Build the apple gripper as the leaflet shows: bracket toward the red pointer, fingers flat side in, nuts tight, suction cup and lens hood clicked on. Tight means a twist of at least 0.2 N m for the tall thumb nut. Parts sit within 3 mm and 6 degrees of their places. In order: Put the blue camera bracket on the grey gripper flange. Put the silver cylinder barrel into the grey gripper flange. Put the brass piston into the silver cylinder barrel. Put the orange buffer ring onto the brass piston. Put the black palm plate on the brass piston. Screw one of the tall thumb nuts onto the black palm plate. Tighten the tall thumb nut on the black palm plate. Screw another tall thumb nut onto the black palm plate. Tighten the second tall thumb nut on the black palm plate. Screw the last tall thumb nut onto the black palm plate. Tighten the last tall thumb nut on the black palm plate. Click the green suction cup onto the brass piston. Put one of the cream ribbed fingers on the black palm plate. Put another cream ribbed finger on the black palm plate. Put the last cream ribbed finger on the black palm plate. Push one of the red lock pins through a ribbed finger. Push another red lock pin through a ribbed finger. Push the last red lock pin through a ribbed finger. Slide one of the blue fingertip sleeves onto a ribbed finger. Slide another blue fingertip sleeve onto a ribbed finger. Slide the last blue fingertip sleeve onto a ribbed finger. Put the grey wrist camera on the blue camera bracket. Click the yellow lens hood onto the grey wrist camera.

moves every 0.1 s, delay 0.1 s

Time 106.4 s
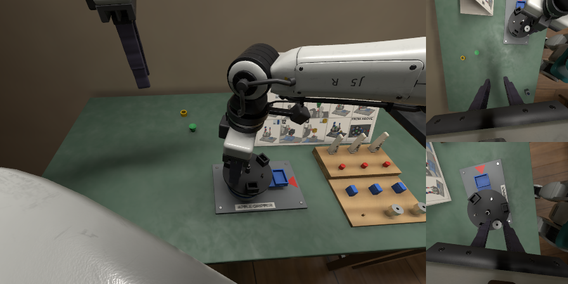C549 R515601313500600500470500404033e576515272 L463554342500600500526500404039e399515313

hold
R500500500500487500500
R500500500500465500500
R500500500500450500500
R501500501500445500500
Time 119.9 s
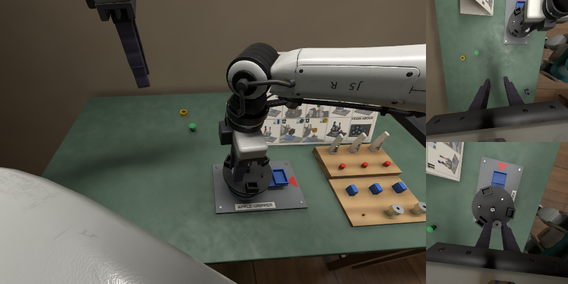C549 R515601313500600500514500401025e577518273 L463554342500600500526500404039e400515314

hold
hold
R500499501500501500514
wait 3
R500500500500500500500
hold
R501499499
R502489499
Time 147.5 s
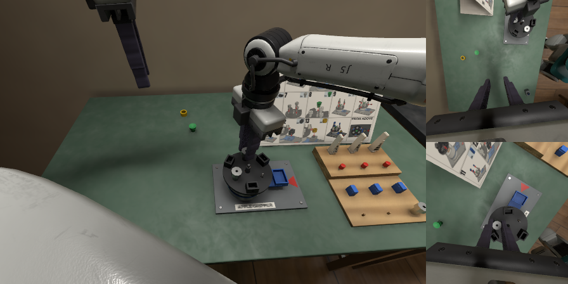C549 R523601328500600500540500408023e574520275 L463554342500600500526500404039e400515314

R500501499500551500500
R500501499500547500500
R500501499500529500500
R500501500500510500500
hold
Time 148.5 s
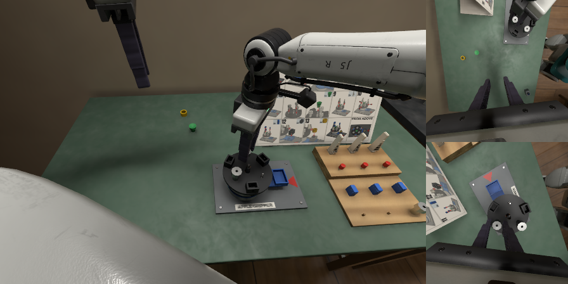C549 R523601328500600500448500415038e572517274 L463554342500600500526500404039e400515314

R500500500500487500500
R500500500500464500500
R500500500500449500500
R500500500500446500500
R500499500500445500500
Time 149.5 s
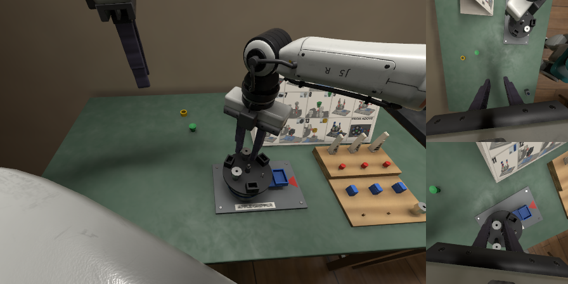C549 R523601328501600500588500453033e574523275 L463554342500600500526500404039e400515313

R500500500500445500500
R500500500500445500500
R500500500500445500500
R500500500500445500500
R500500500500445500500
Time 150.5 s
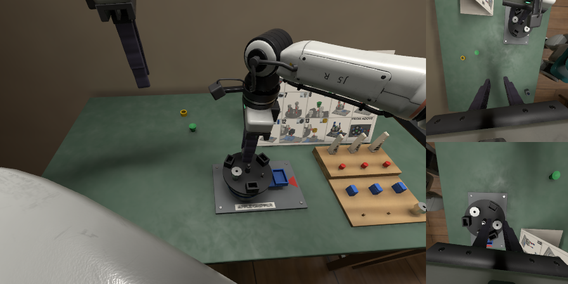C549 R523601328500600500495500600033e576528275 L463554342500600500526500404039e400515313

R500500500500445500500
R500500500500445500500
R500500500500445500500
R500500500500445500500
R500500500500445500500
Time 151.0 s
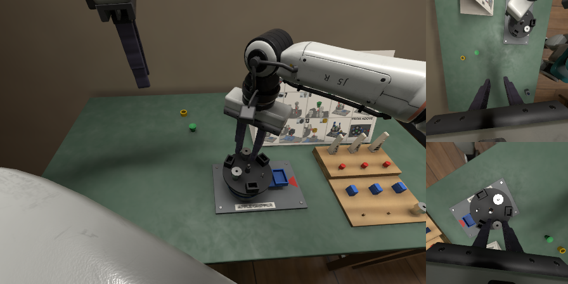C549 R523601328500600500410500545033e576529275 L463554342500600500526500404039e399515314

R500500500500445500500
R500500500500458500500
R500500500500480499500
hold
R500500500500500500500
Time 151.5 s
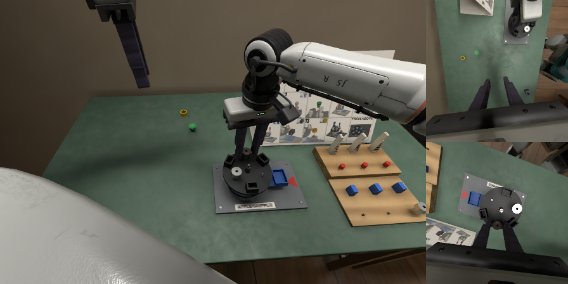C549 R523601328500600500403500476033e576531275 L463554342500600500526500404039e399515314

hold
R500500500500500500467
hold
hold
hold
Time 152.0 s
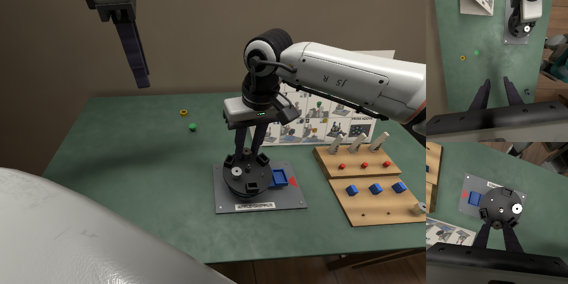C549 R523601328500600500403500476026e576531275 L463554342500600500526500404039e400515314

hold
hold
R501500500500512500500
R501500500500533500500
R501500500500547500500
R501500500500551500500
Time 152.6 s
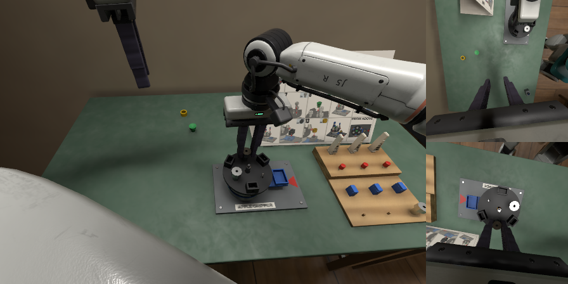C549 R523601328500600500400500499023e576530275 L463554342500600500526500404039e400515313

R501500500500551500500
R501500500500551500500
R501500500500552500500e499494500
R501500500500552500500
R501500500500552500500
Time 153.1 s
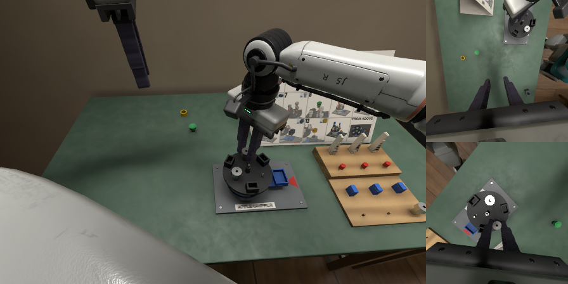C549 R523601328500600500443500582023e576529275 L463554342500600500526500404039e400515313

R501500500500552500500
R501500499500552500500
R501500499500552500500
R501500499500551500500
R501500499500551500500
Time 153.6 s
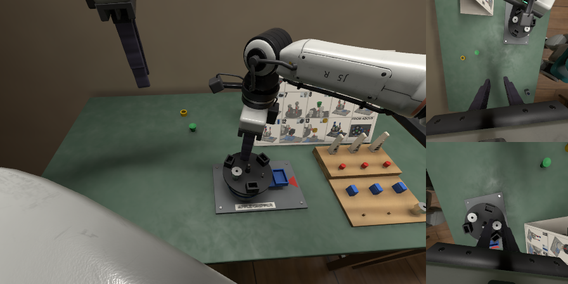C549 R523601328500600500537500593023e575527275 L463554342500600500526500404039e400515313

R501500499500552500500
R501500499500552500500
R501500499500552500500
R501500499500551500500
R501501499500551500500
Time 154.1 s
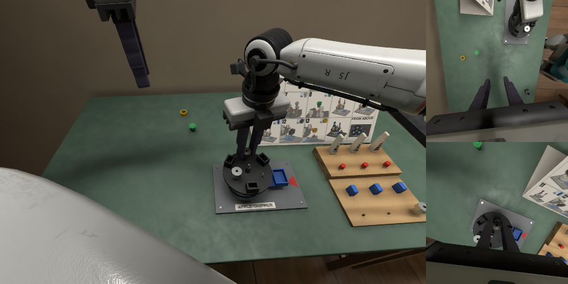C549 R523601328500600500598500521023e575525275 L463554342500600500526500404039e400515313

R501501499500552500500
R501501499500552500500e499492499
R501501499500552500500
R500501499500552500500
R500501499500551500500
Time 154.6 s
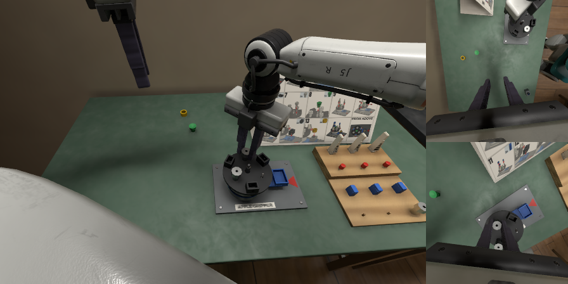C549 R523601329500600500572500431023e574522275 L463554342500600500526500404039e400515314

R500501499500551500500
R500501499500551500500
R500501499500551500500
R500501499500551500500
R500501499500539500500
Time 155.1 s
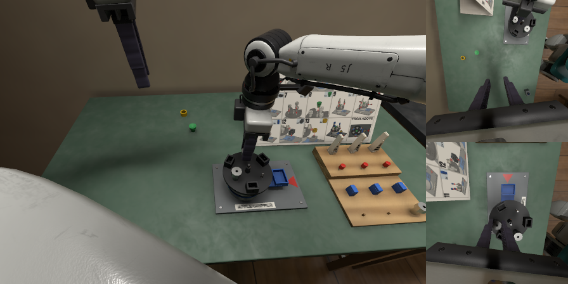C549 R523601328500600500492500400023e573519274 L463554342500600500526500404039e400515313

R500501500500519500500
hold
hold
R500501500500499500514
R500501500500499500510
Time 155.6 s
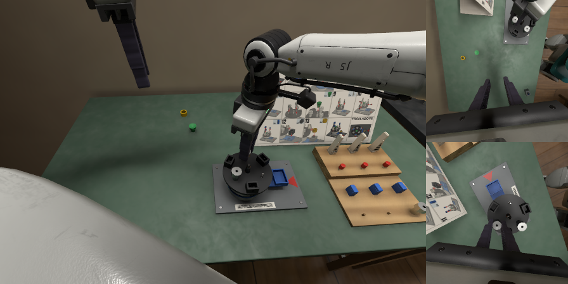C549 R523601328500600500448500414023e572517274 L463554342500600500526500404039e400515314

hold
R500500500
hold
hold
R500500500500496500500
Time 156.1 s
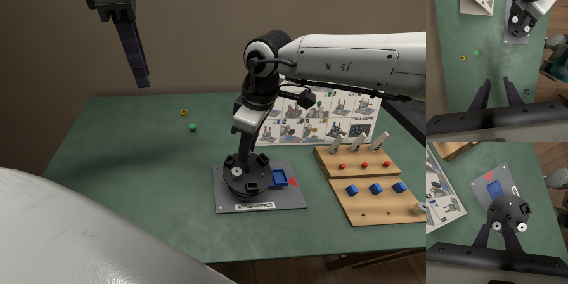C549 R523601328500600500449500414033e573518274 L463554342500600500526500404039e400515314

R500500500500476500500
R500500500500455500500
R500500500500446500500
R500499500500445500500
R500500500500444500500
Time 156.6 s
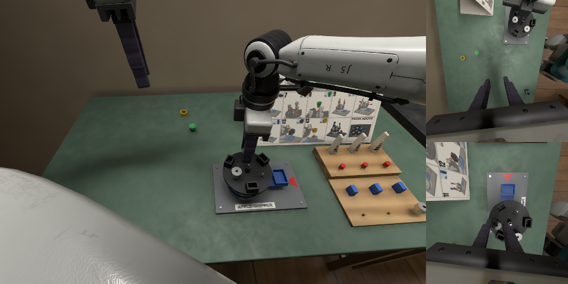C549 R523601328500600500504500400033e574520274 L463554342500600500526500404039e399515314

R500500500500444500500
R501500501500444500500
R500500501500444500500
R500500500500445500500
R500500500500445500500
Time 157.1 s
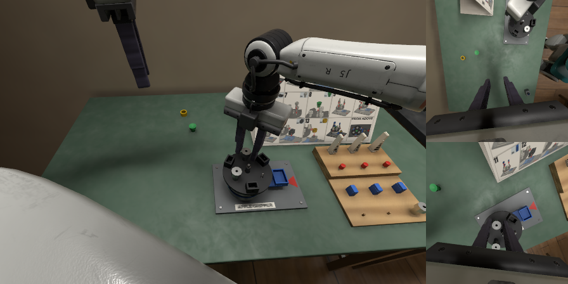C549 R523601328500600500589500455033e575523275 L463554342500600500526500404039e400515314

R500500500500444500500
R500500500500444500500
R500500500500444500500
R500500500500444500500
R500500500500444500500
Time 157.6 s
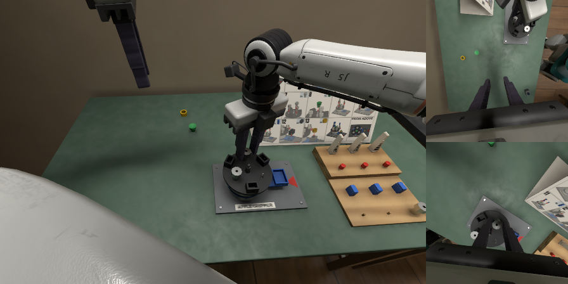C549 R523601328500600500582500557033e575526275 L463554342500600500526500404039e400515314

R500500500500444500500
R500500500500444500500
R500500500500444500500
R500500500500444500500
R499500500500444500500
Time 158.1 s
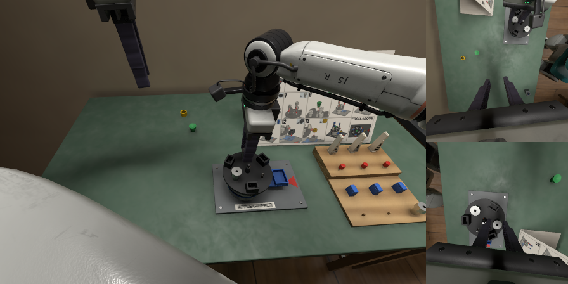C549 R523601328500600500489500599033e576528275 L463554342500600500526500404039e399515314

R500500500499444500500
R500500500499448500500
R500500500500468500500
hold
hold
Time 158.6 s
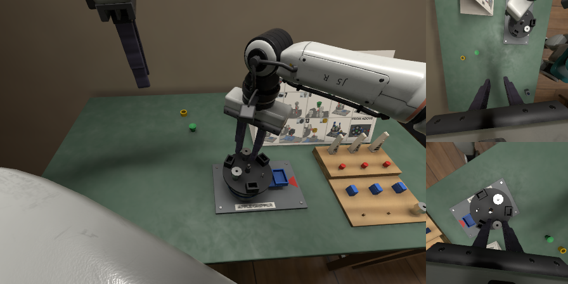C549 R523601328500600500415500552033e576530275 L463554342500600500526500404039e400515313

hold
R500500500500500500467
hold
hold
hold
hold
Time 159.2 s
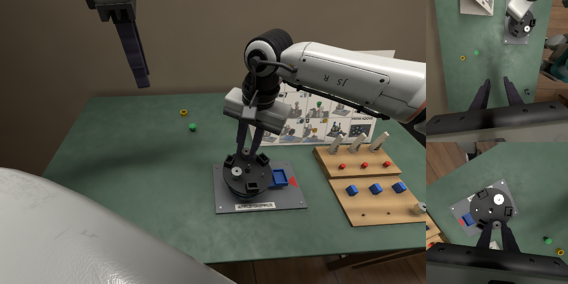C549 R523601328500600500414500551024e576530275 L463554342500600500526500404039e400515313

hold
R501500500500512500500
R501500500500532500500
R501500500500545500500e499493500
R501500500500550500500
R501500499500551500500
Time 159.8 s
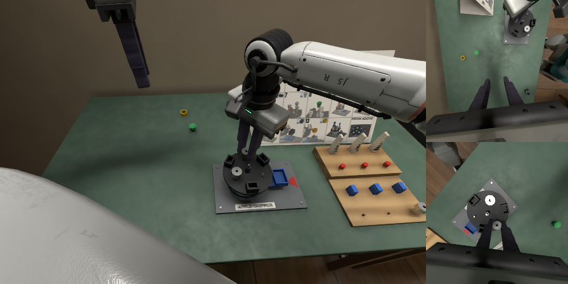C549 R523601328500600500441500581023e576529275 L463554342500600500526500404039e400515314

R501500499500551500500
R501500499500551500500
R501500499500551500500
R501500499499550500500
R501500499500550500500
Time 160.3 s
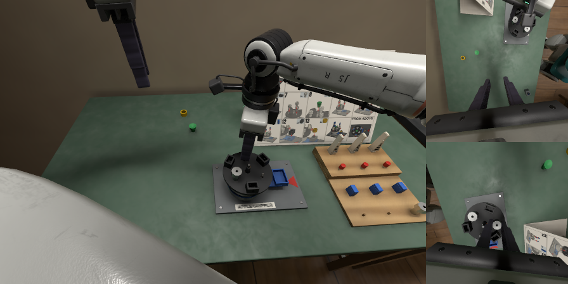C549 R523601328500600500533500594023e576527275 L463554342500600500526500404039e400515313

R501500499500551500500
R501499499500551500500
R501499499500551500500
R501499499500551500500
R501499499500551500500
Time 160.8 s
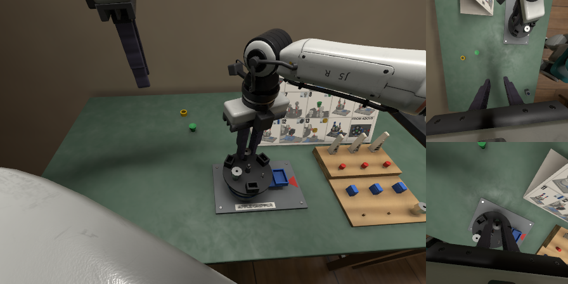C549 R523601328500600500596500527023e575525275 L463554342500600500526500404039e400515313

R501499499500550500500
R501499499500550500500
R501499499500551500500
R501499499500552500500
R500499499500552500500
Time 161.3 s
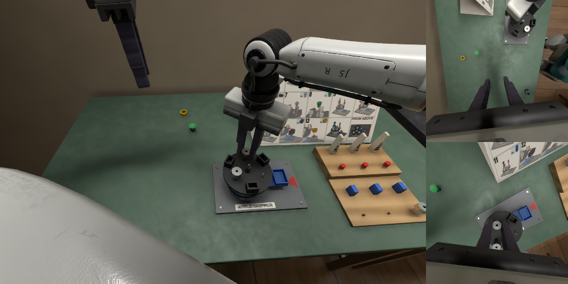C549 R523601328500600500578500437023e574523275 L463554342500600500526500404039e400515313

R501499499500551500500
R501499499500552500500
R501499499500541500500e498492499
R501499499500521500500
hold
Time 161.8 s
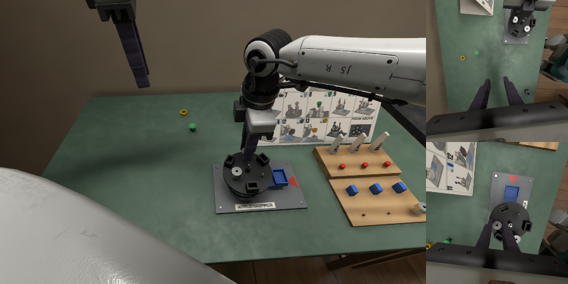C549 R523601328500600501501501400025e574520274 L463554342500600500526500404039e400515313

hold
R500499499499501500515
R500499499499501500513
hold
hold
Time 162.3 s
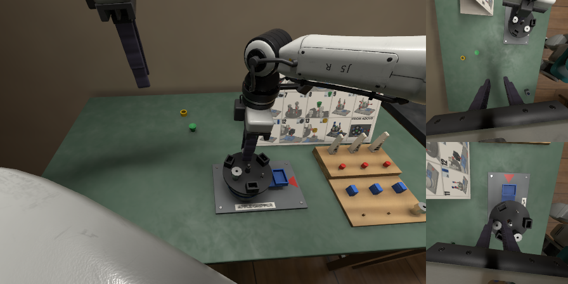C549 R523601328500600500496500400025e573519274 L463554342500600500526500404039e400515313

R500498500
R501489500500500500500
R504479499500498500500
R519479495500490500500
R534486491500481500500
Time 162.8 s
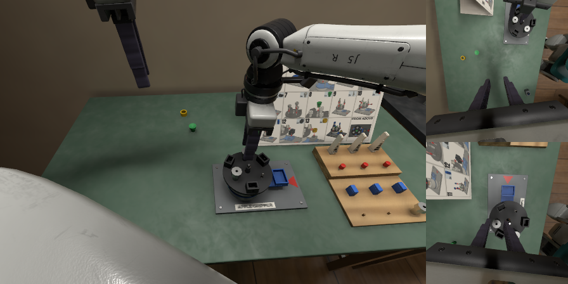C549 R524596328500600500496500400038e574517274 L463554342500600500526500404039e400515313

R545495488500476500500
R550502486500474500500
R551505486499473500500
R551505486499473500500
R551506487500473500500
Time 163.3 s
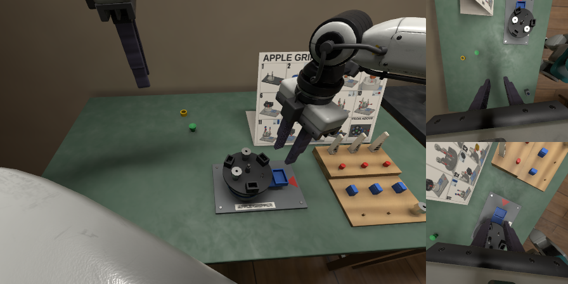C549 R548593322500600500540500408038e595516264 L463554342500600500526500404039e399515314

R551506487500472500500
R552506486499472499500
R551506486500473499500
R551506486500473500500e523504472
R551505486500472500500
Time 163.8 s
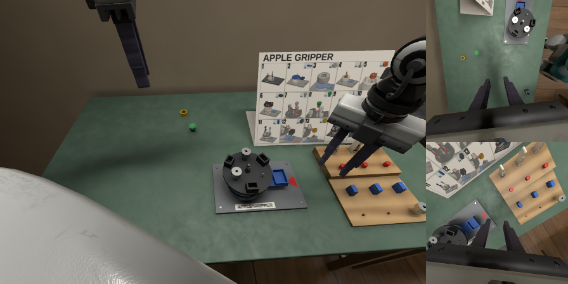C549 R576597314500600500581500441038e613520249 L463554342500600500526500404039e399515313

R551505487500472499500
R551506487500473499500
R551506487499473500500
R552506486499472499500
R552506486500472499500
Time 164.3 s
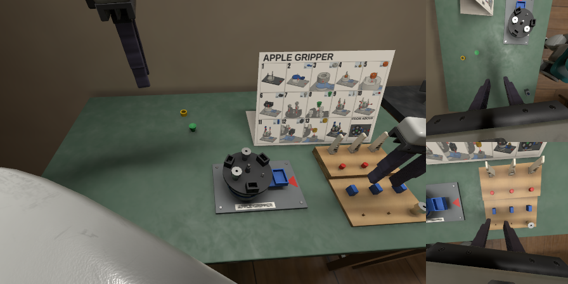C549 R605600307499600500599501489038e622524234 L463554342500600500526500404039e399515314

R550507487500473500500
R548511487500474500500
R544516488500476499500
R529521492500484499500e502506495
R513521497500492500500
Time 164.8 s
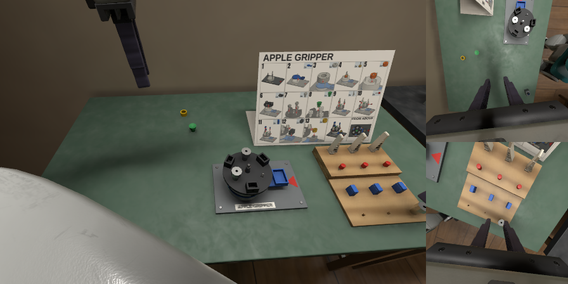C549 R632606300500600500592501539038e627529226 L463554342500600500526500404039e399515314

R504513500
R501505500
R500500500501500499500
hold
hold
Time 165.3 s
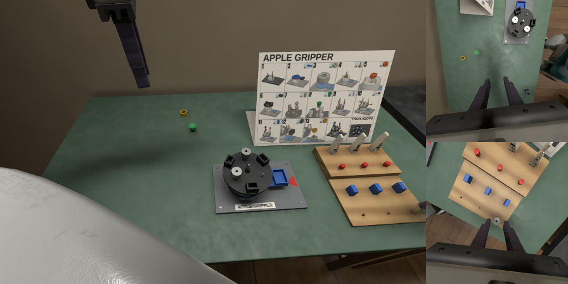C549 R636612299500600500589500545038e627531225 L463554342500600500526500404039e400515313

R499508500
R499515500
R499517500
R500515500
R500509500
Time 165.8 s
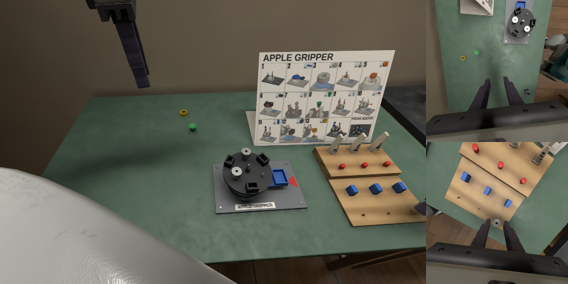C549 R635617299500600500589500545038e627533226 L463554342500600500526500404039e399515314

R500503500
hold
hold
R500500500500500500462
hold
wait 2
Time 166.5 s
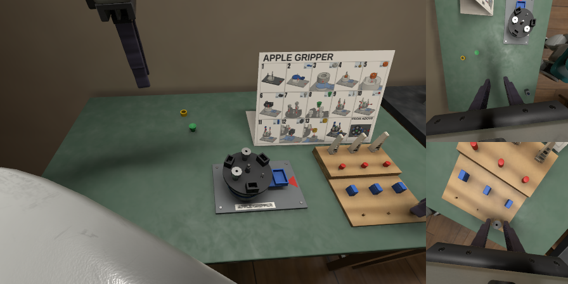C549 R635619299500600500589500545032e627534226 L463554342500600500526500404039e400515314

hold
hold
R500494500
R500485500
R497477501500497500500
